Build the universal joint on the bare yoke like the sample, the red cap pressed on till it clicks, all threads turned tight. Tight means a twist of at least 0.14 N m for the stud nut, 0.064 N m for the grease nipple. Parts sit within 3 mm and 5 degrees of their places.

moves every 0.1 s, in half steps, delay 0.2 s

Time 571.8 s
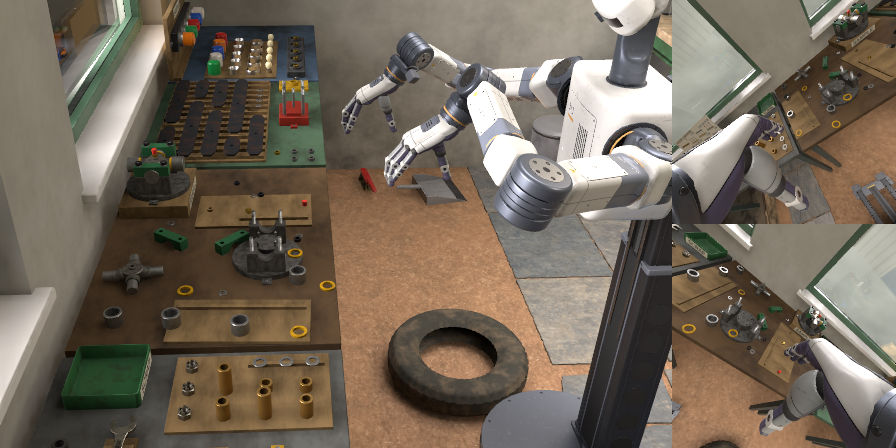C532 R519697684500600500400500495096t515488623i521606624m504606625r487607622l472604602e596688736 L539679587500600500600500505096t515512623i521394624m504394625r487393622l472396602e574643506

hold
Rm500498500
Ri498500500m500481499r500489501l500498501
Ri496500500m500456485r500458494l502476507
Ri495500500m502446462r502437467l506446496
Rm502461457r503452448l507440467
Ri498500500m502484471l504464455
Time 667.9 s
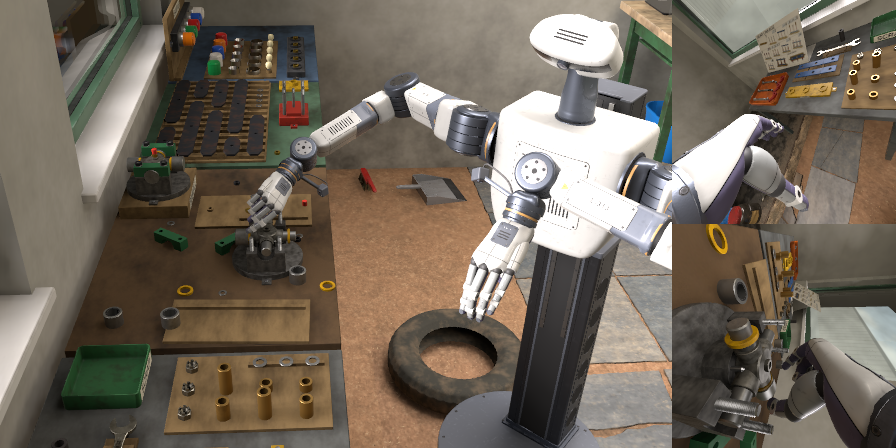C532 R445741644426566486507487401032t515515625i515579626m506544574r490540566l478539559e543685713 L562695508500600500566500575096t515512623i521394624m504394625r487393622l472396602e644660477

R500474500
hold
hold
hold
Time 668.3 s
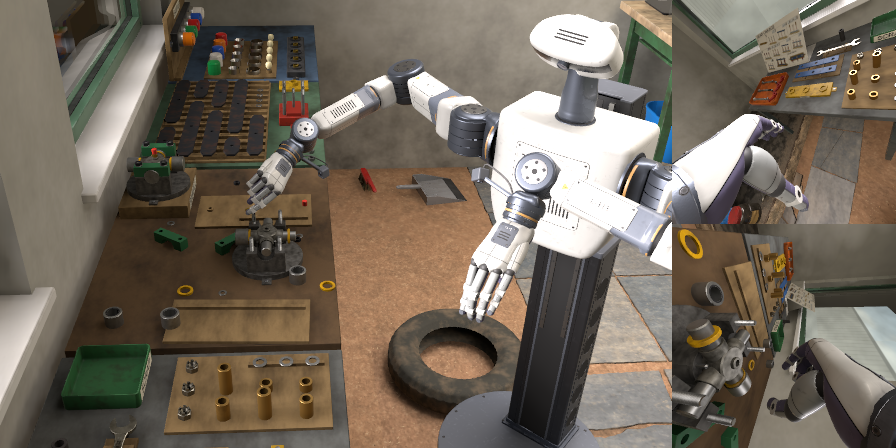C532 R445730644426566487507487401032t515515625i515579626m506544574r490540566l478539559e544677714 L562695508500600500566500575096t515512623i521394624m504394625r487393622l472396602e644660477

hold
B501499500
B507493500
B517483500
B526474500
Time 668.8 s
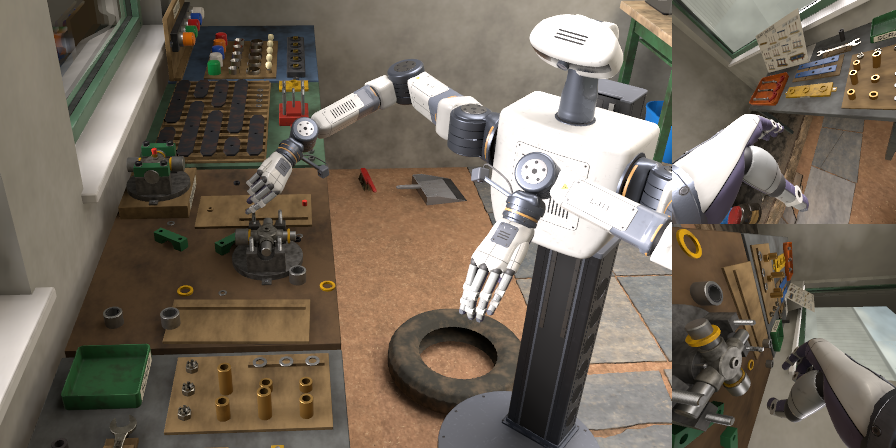C532 R445730644426566486507487401032t515515625i515579626m506544574r490540566l478539559e544677714 L562695508500600500566500575096t515512623i521394624m504394625r487393622l472396602e644660477

B528471500
B522477499
B512488499
hold
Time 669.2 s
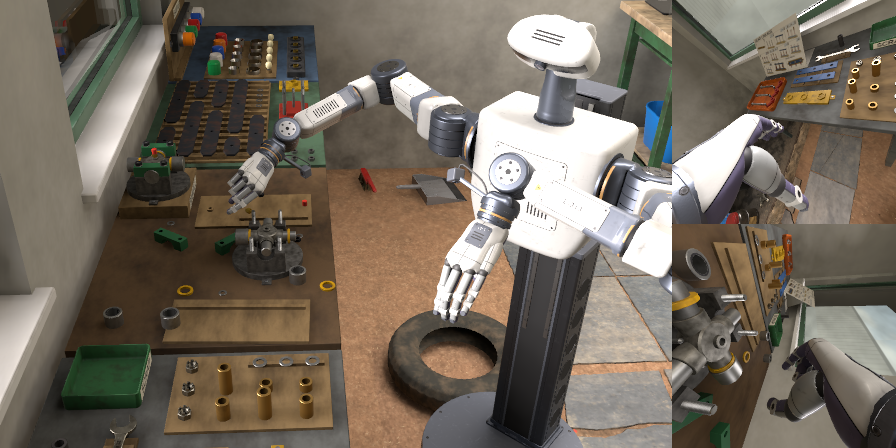C532 R431730643426566487507487401032t515515625i515579626m506544574r490540566l478539559e531677713 L548696507500600500566500575096t515512623i521394624m504394625r487393622l472396602e631660476

hold
hold
hold
hold
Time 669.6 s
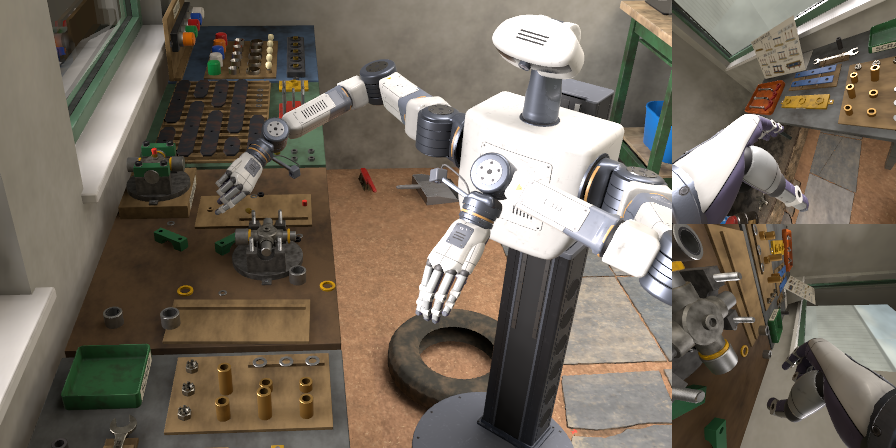C532 R428730643426566487506487401032t515515625i515579626m506544574r490540566l478539559e526677713 L544695507500600500566500575096t515512623i521394624m504394625r487393622l472396602e626659476

R498500500
hold
hold
hold
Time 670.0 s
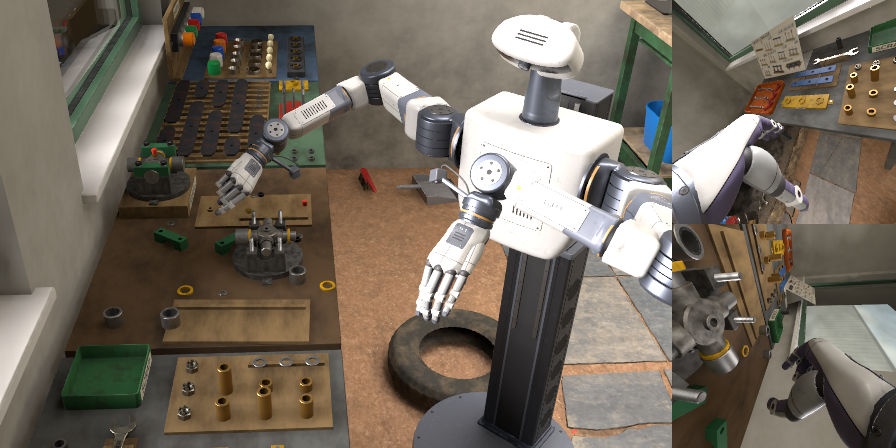C532 R427730643427566487506487401032t515515625i515579626m506544574r490540566l478539559e527677713 L543695508500600500566500575096t515512623i521394624m504394625r487393622l472396602e626660476

hold
hold
Re504518500
Re506530500
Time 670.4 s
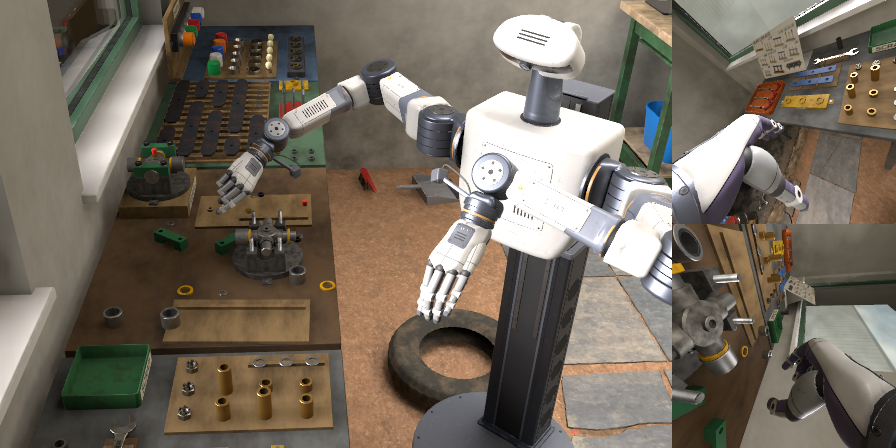C532 R427730643426566487506487401032t515515625i515579626m506544574r490540566l478539559e527677713 L544695507500600500566500575096t515512623i521394624m504394625r487393622l472396602e626660476

Re510538501
Re508540499
Re510540499
R500500500500502498500t500497500i500503500e504534496
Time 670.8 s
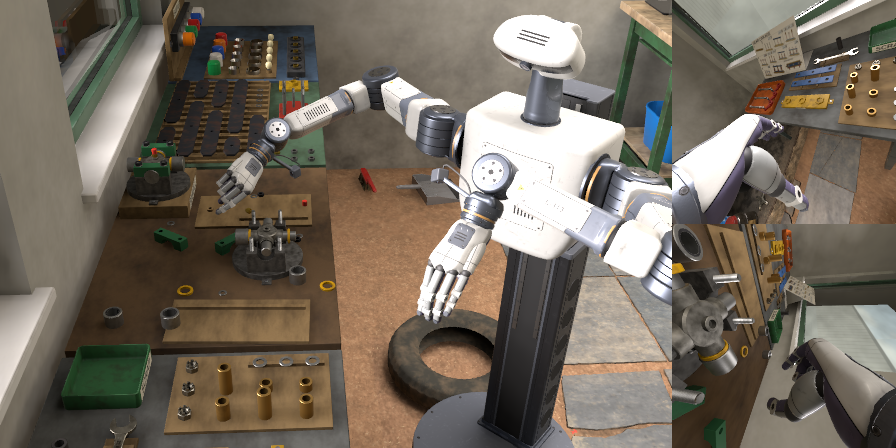C532 R427730643426566487506487401032t515515625i515579626m506544574r490540566l478539559e528682713 L544695507500600500566500575096t515512623i521394624m504394625r487393622l472396602e626660476

R498500494500508496500e494502498
R495502488501516492500
R493504481501520490500e476448498
R494504479499522488500e470444494
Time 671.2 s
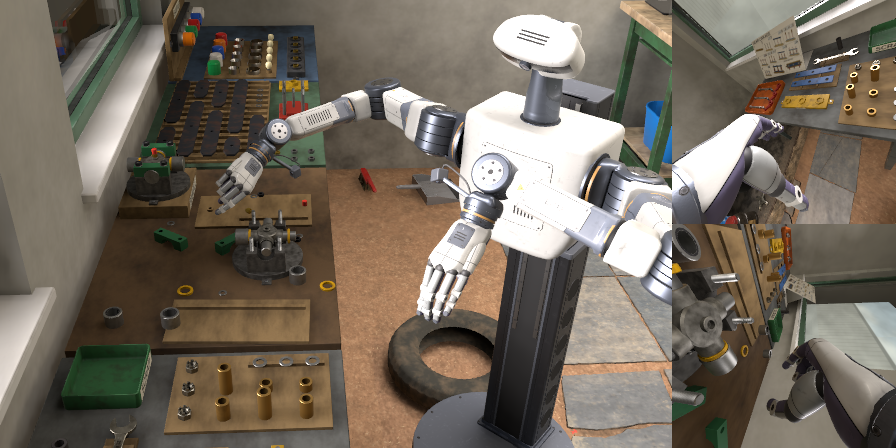C532 R427730643427567488504487401035t515513625i515581626m506544574r490540566l478539559e529688713 L544695508500600500566500575096t515512623i521394624m504394625r487393622l472396602e626660476

R493504481499524488500e465434489 Le500500500
R493506481499524488500e461426483
R496506478497522488500e463458481
R496506476495524486500e477506490
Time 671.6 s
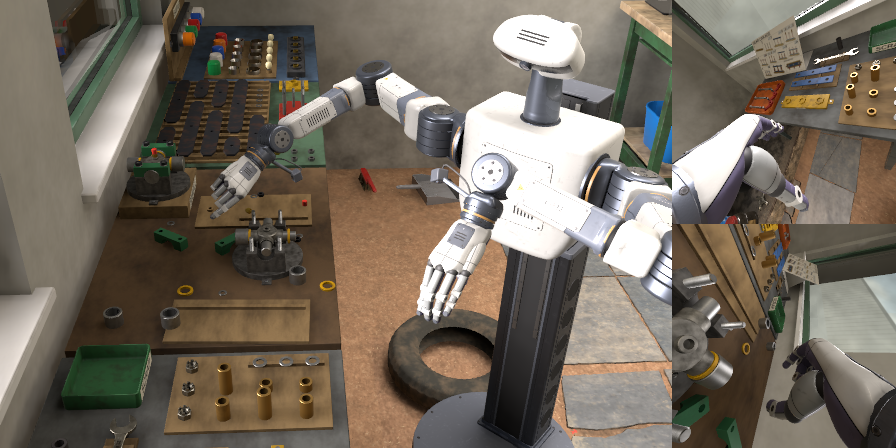C532 R426731640432573500487488402036t515512624i515581626m506544574r490540566l478539559e522675712 L544695507500600500566500575096t515512623i521394624m504394625r487393622l472396602e626660476

R492502479495528486500
R490504479495530486500
R486508471493538481500
R485508465490546477500
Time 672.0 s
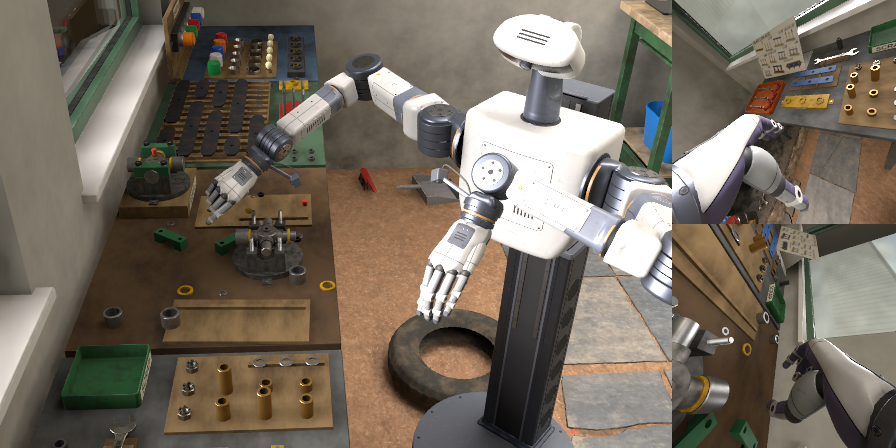C532 R425732635440580509468487406036t515512624i515581626m506544574r490540566l478539559e516673709 L544695507500600500566500575096t515512623i521394624m504394625r487393622l472396602e626659476

R483508461488550477500
R483510463486552479500
R483510463481552481500
R485510465479552480500
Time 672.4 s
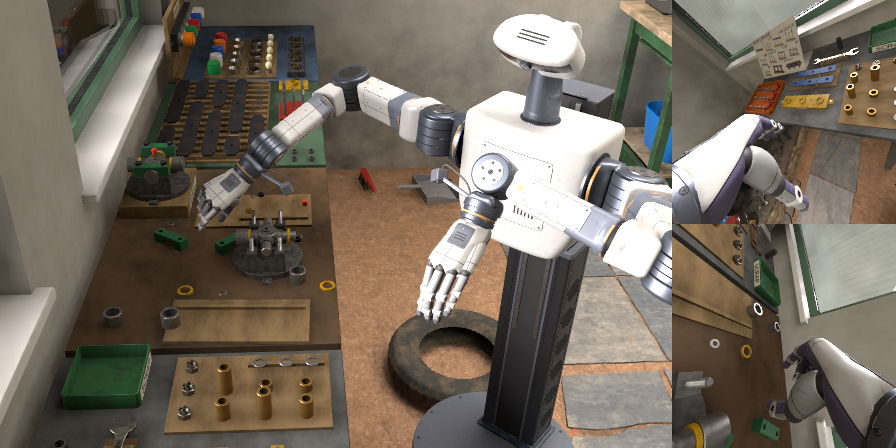C532 R423735629458589520439489421036t515512624i515581626m506544574r490540566l478539559e506678703 L544695507500600500566500575096t515512623i521394624m504394625r487393622l472396602e626659476

R485512465479552482500
R485512465477550486500
R487512465475550488500
R487512467475550490500
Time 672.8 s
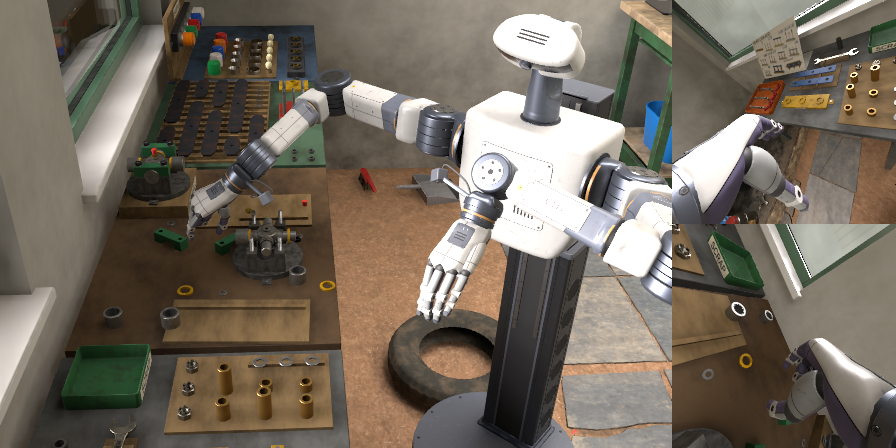C532 R420737621479596519413490452036t515512624i515581626m506544574r490540566l478539559e495677693 L544695507500600500566500575096t515512623i521394624m504394625r487393622l472396602e626659476

R487512467475550492500
R488512467474550494500
R488512467474550498500
R489512465474550502500
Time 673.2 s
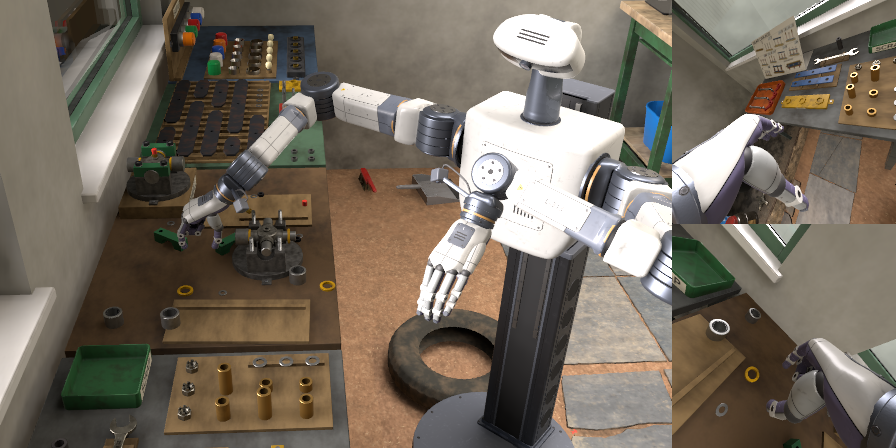C532 R417740613491599506401492488036t515512624i515581626m506544574r490540566l478539559e487676684 L544695507500600500566500575096t515512623i521394624m504394625r487393622l472396602e626659476

R488512467474550504500
R490512467474552504500
R490514467473552508500e473498454
R491514465475550510500e474498450
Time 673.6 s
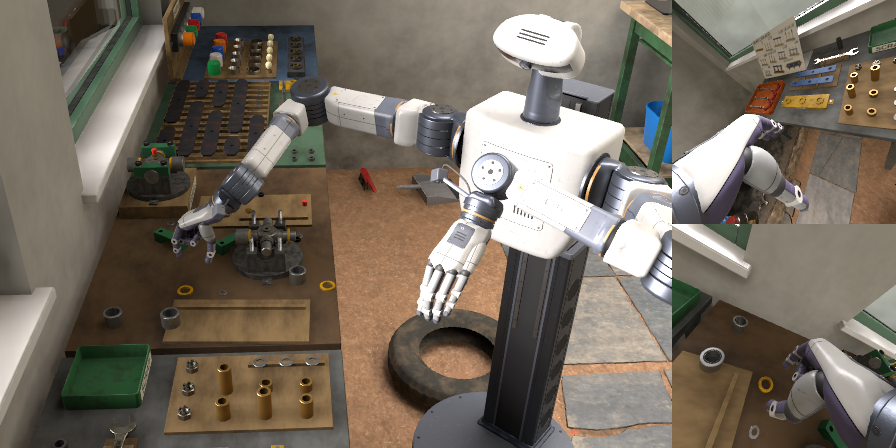C532 R415743605490599490404493526036t515512624i515581626m506544574r490540566l478539559e481676676 L544695507500600500566500575096t515512623i521394624m504394625r487393622l472396602e626659476

R493512463475550512500e478502448
R493512463477550514500e478508444
R493514465479550516500e477512434
R493516463481552519500e479514430
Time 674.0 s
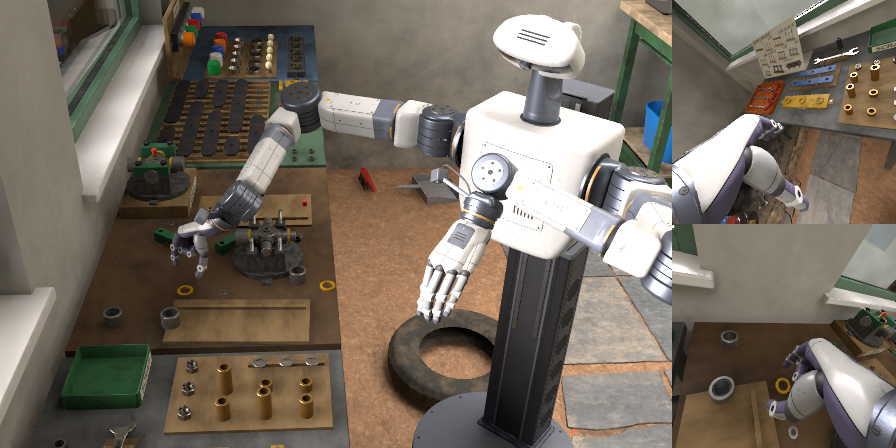C532 R412745598477595477421495561036t515512624i515581626m506544574r490540566l478539559e476676665 L544695507500600500566500575096t515512623i521394624m504394625r487393622l472396602e626660476

R493516461482552523500e480518420
R493514461486550523500e484520417
R494510467488540519500e490518427
R496510474491534515500e495522437
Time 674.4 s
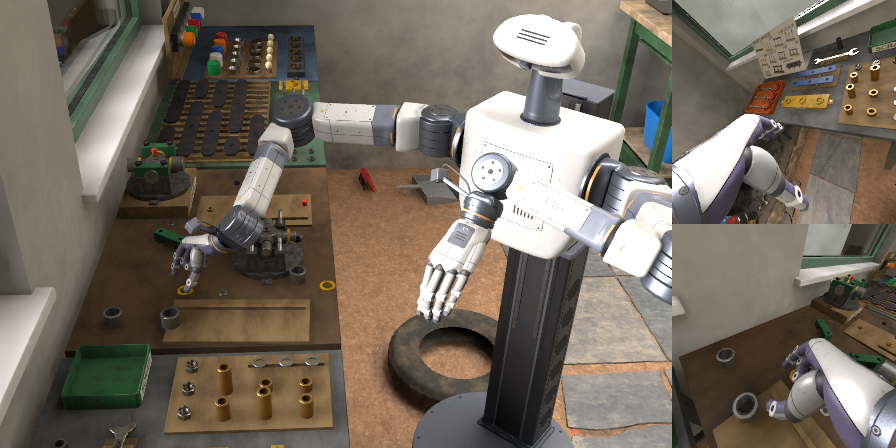C532 R410748590455586477450497586036t515512624i515581626m506544574r490540566l478539559e472679651 L544695508500600500566500575096t515512623i521394624m504394625r487393622l472396602e626660476

R496508476493530515500e502552452
R496508474495530516500e510586455
R494510473497532516500e520602451
R494512473497534518500e529600440
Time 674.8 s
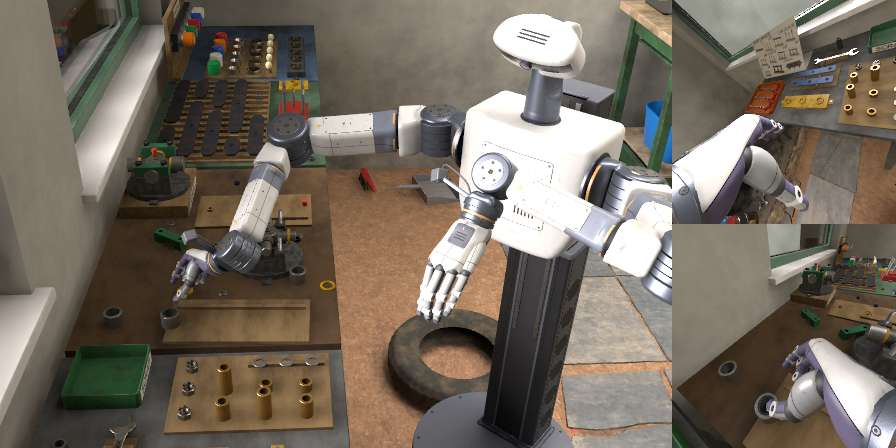C532 R408750584439578486475498597036t515512624i515581626m506544574r490540566l478539559e471686637 L544695507500600500566500575096t515512623i521394624m504394625r487393622l472396602e626659476

R494516473496536520500e538594425
R494522473498534520500e545582413
R498524480499524514500e540558429
R499522490499514508500e525532456
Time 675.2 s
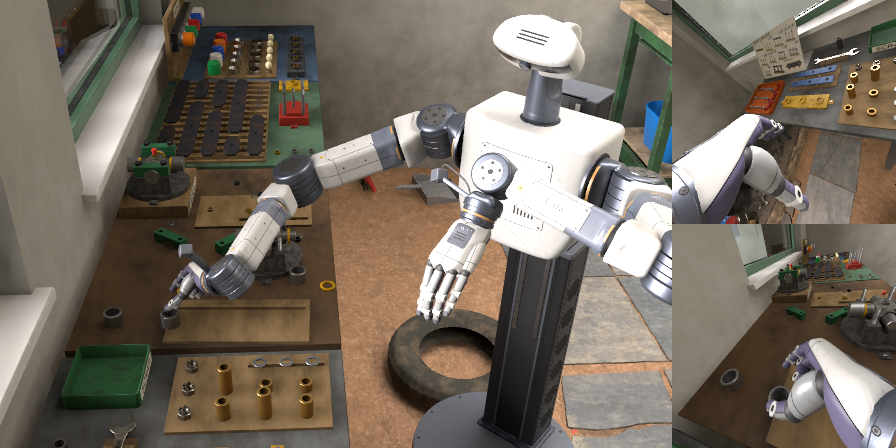C532 R406752579428569500500499600036t515512624i515581626m506544574r490540566l478539559e476707624 L544695507500600500566500575096t515512623i521394624m504394625r487393622l472396602e626659476

R498510498e511512483
hold
hold
hold
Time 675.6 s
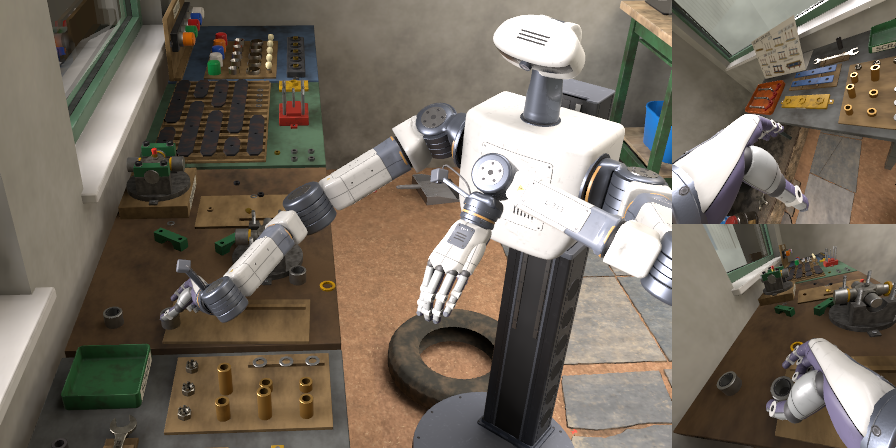C532 R406756577424565510513500599036t515512624i515581626m506544574r490540566l478539559e482715614 L544695507500600500566500575096t515512623i521394624m504394625r487393622l472396602e626659476

R498500498
hold
hold
R500510498
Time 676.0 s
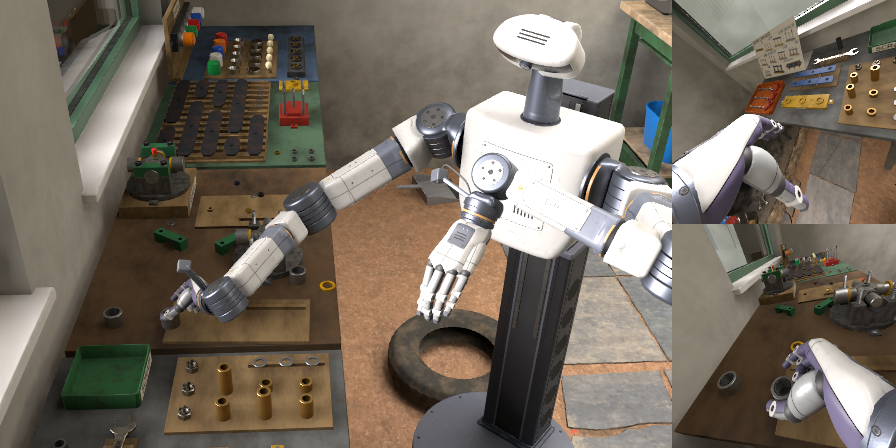C532 R406756576424565510512500599036t515512624i515581626m506544574r490540566l478539559e482715614 L544695507500600500566500575096t515512623i521394624m504394625r487393622l472396602e626659476

R500520498
R500528498e513518489
R500528500e515520489
R500524498e513516489
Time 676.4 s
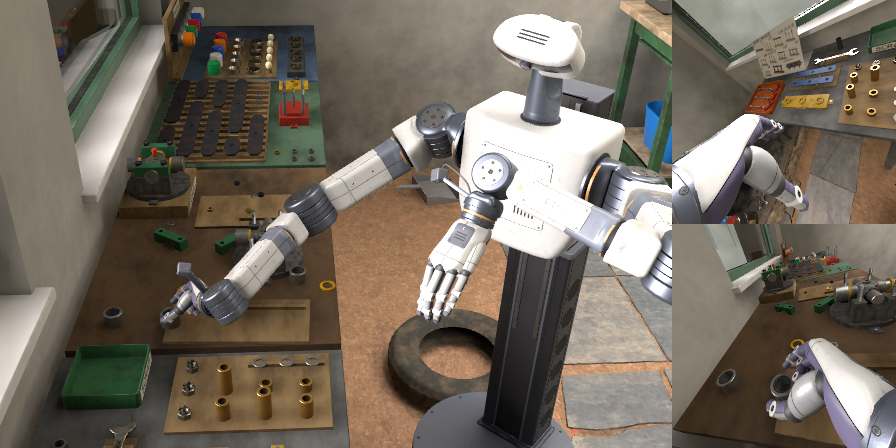C532 R406758576424564509512500599036t515512624i515581626m506544574r490540566l478539559e483716613 L544695507500600500566500575096t515512623i521394624m504394625r487393622l472396602e626659476

R500514500500500502500
R500508500
hold
hold
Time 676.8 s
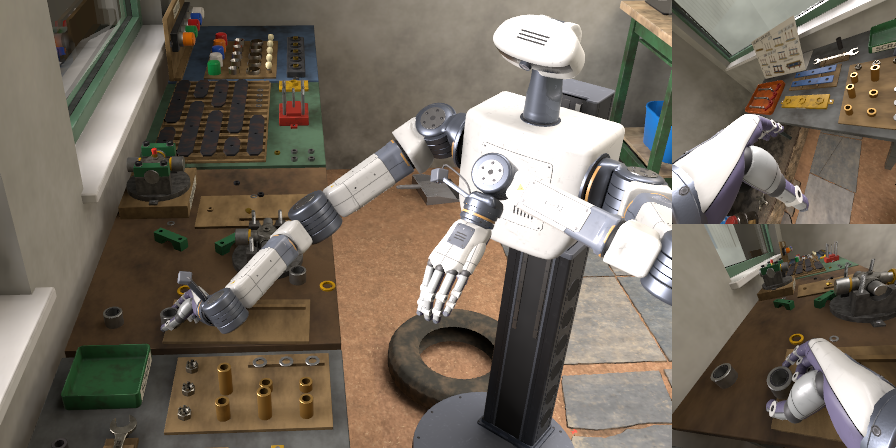C532 R406763576424564509512500599036t515512624i515581626m506544574r490540566l478539559e486719610 L544695507500600500566500575096t515512623i521394624m504394625r487393622l472396602e626660476

hold
Rt500506500i500495500
hold
Ri500495500
Rt500504500i500495500
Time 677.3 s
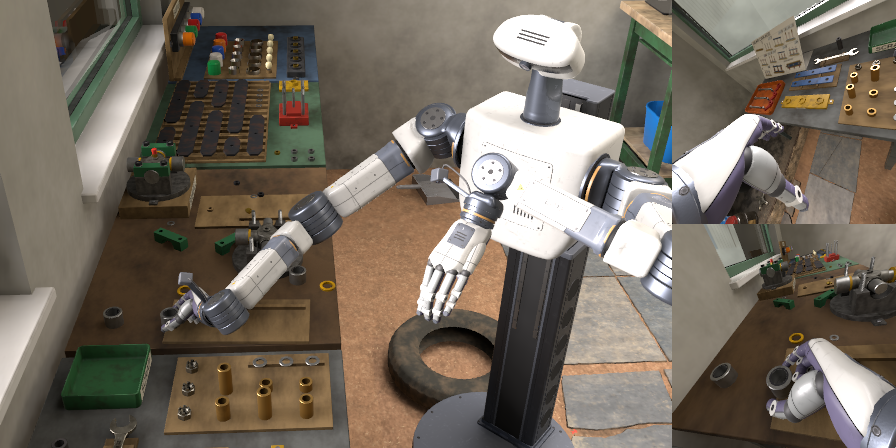C532 R406763576424564509512500599032t515515625i515579626m506544574r490540566l478539559e486719610 L544695507500600500566500575096t515512623i521394624m504394625r487393622l472396602e626659476

Rt500504500i500495500
Rt499504500i500499500
Rt499504500i500501500
Rt501514497i502484497m500500499r500500499
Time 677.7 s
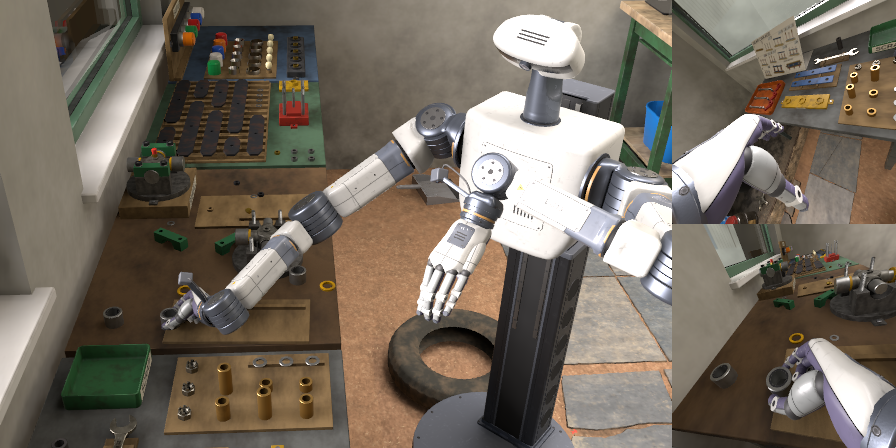C532 R406763576424564509512500599025t516519625i515574626m506544574r490540566l478539559e486719611 L544695507500600500566500575096t515512623i521394624m504394625r487393622l472396602e626659476

Rt502525493i503471492m500500497r500500497l501500497
Rt502522494i503474493
Rt502524493i504473492m500500497r500500497
Rt502526493m500500497r500500497l501501498
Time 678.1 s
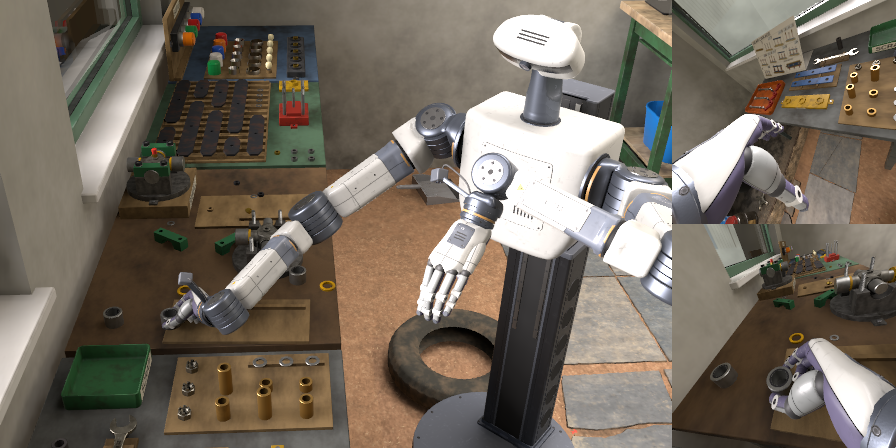C532 R406763576424564509512500599021t515522624i514572625m507544572r490540564l479539557e486719610 L544695507500600500566500575096t515512623i521394624m504394625r487393622l472396602e626660476

Rt503527492i504473491m500500497l501501498
Ri503472491m500500497r500500497l500500498
Rt503528491i503471490m500500497l500500498
R500498500t503529491i504470490m500500497r500501497l500500498
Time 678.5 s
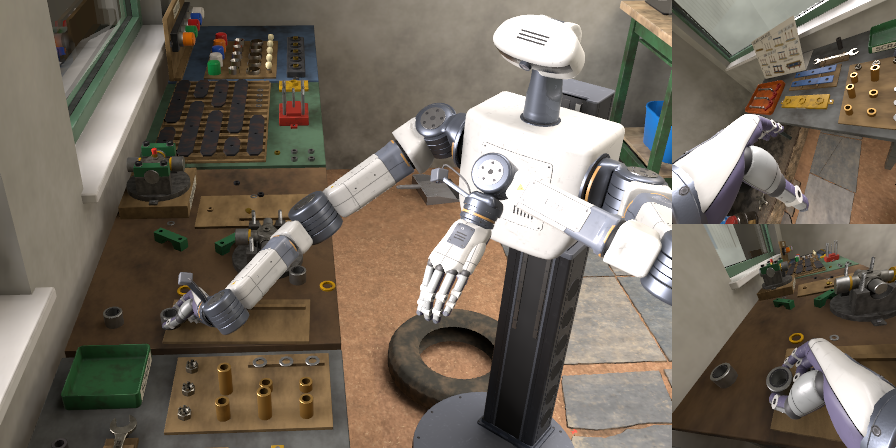C532 R406763576424564509512500599021t515522624i516572626m507544568r490540561l479540555e486719610 L544695507500600500566500575096t515512623i521394624m504394625r487393622l472396602e626660476

R500494500t503530490i505469489m500500497l500501498
R500484500t503531490i503468489m500500497r500501498e502504504
R500468500500500498500i500467488m500501498r500501498l500501499e502506506
R502446500501498492500t506532489i502467487l500501499e497500510
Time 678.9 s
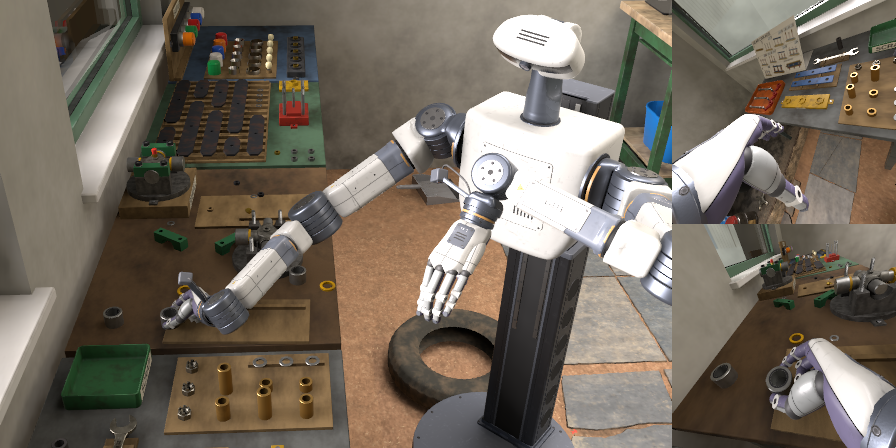C532 R406763576424564509512500599020t514523624i520572626m507544564r490541558l479540552e485719611 L544695507500600500566500575096t515512623i521394624m504394625r487393622l472396602e626660476

R500418502499498486500t506535487i507465486r499501499e485482513
R498418502497498484500t505538485i507462484r499502499
R498440502499500488500t505541483i508460482
R500462500499500490500r500501500
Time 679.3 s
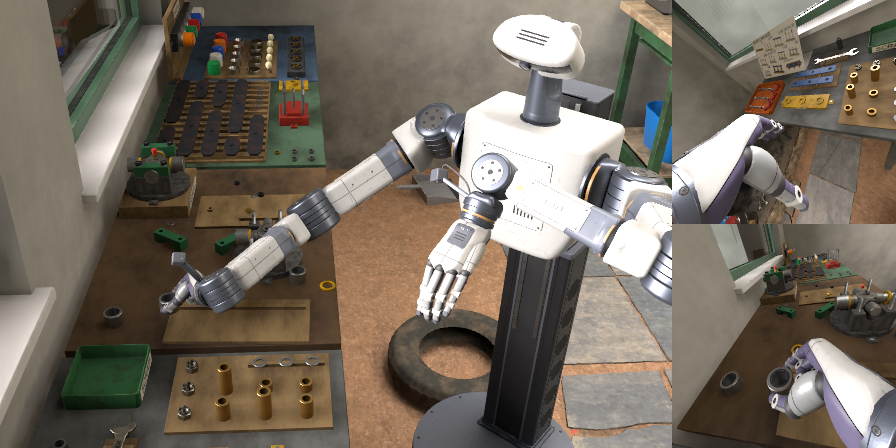C532 R406750576429569508511500599021t516522624i514572625m507545563r490542556l478542551e484718613 L544695507500600500566500575096t515512623i521394624m504394625r487393622l472396602e626659476

R500470500499500492500t504540483
R498468500499498492500
R500468500501498492500
R500466498499498492500
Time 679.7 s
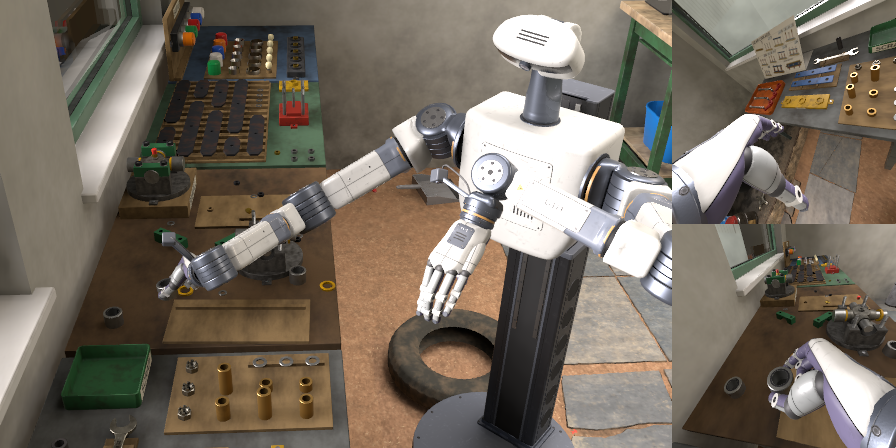C532 R406742576434575507511500599021t517523624i514572625m507545563r490543556l478542551e482714613 L544695507500600500566500575096t515512623i521394624m504394625r487393622l472396602e626660476

R498464494498498494500e516516469
R500462498499498492500e543542441
R511470511501500486500e553548432
R515468519501500484500e545530441
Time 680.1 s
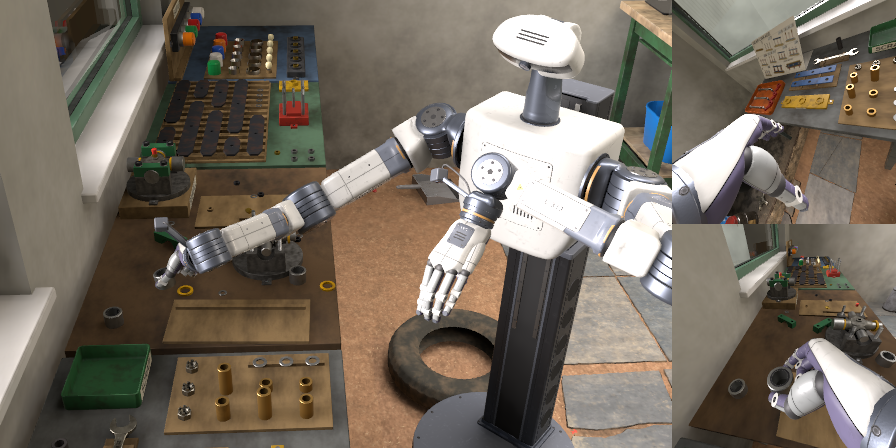C532 R405735575438579505509501600021t517523624i514572625m507545563r490543556l478542551e482713611 L544695508500600500566500575096t515512623i521394624m504394625r487393622l472396602e626660476

R516468521501500484500t503540484i508459482e534514448
R528468530499498482500e540514447
R552478550498498474500e559526442
R573490570498498468500e567532443
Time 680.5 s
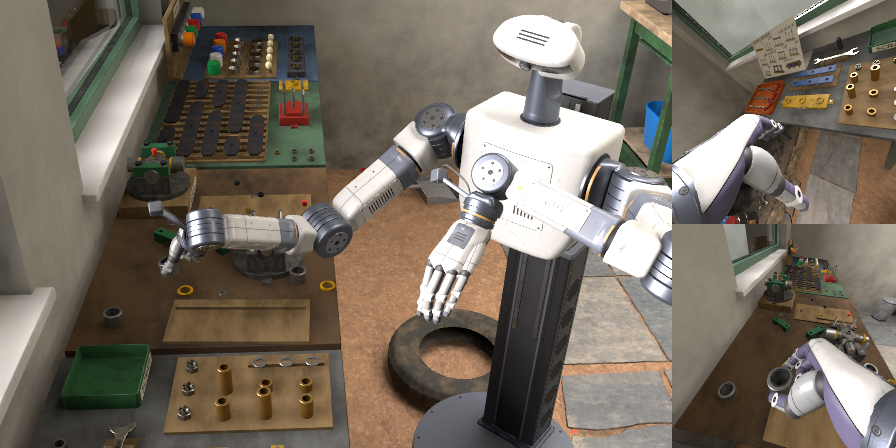C532 R409728579448586504508500600021t517523624i514572625m507545563r490543556l478542551e491720598 L544695507500600500566500575096t515512623i521394624m504394625r487393622l472396602e626660476

R582496581501498466500e564526447
R584498585501498466500t502540483e558516454
R584500585501498464500e547506461
R584500585501496464500e539502467
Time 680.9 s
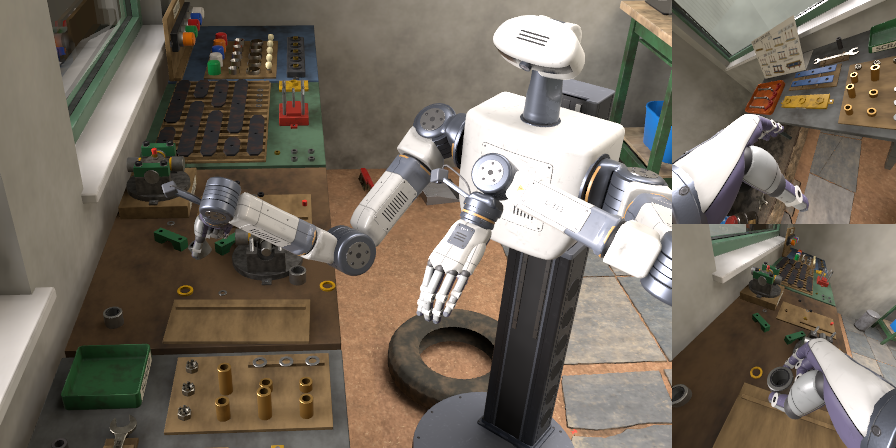C532 R424726594469595501506501600021t517523624i514572625m507545563r490543556l478542551e504725587 L544695507500600500566500575096t515512623i521394624m504394625r487393622l472396602e626660476

R584498583501496464500e530500474
R584498581501496466500e521500484
R584498583501496464500e515502489
R582500583503496464500e508504499
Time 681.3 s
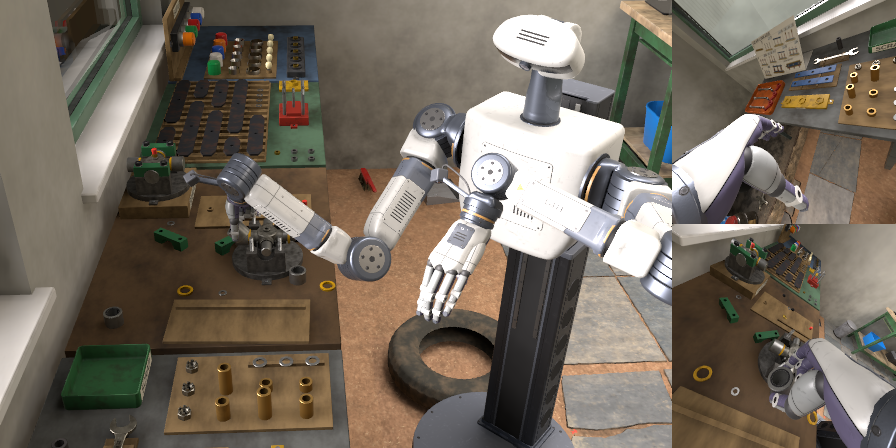C532 R443726611495600499503501600021t515523624i514572625m507545563r490543556l478542551e512726580 L544695507500600500566500575096t515512623i521394624m504394625r487393622l472396602e626660476

R580500580503496464500e504510506
R582500583501496464500e499516516
R584500585501496464500e496522524
R575510574503496464500e502528528
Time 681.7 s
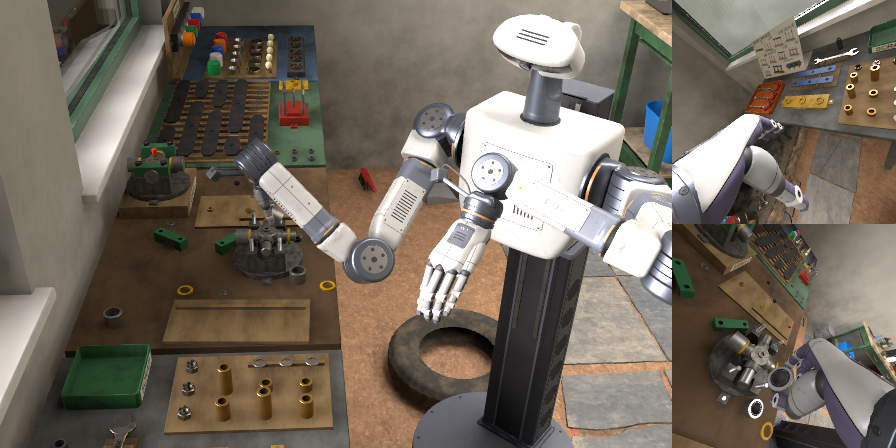C532 R462727629520598500500500600021t515523624i514572625m507545563r490543556l478542551e514727579 L544695507500600500566500575096t515512623i521394624m504394625r487393622l472396602e626659476

R558532559503496464500e512536533
R535562539503496466500e522540532
R514592521503496466500e530542528
R498598506502496470500
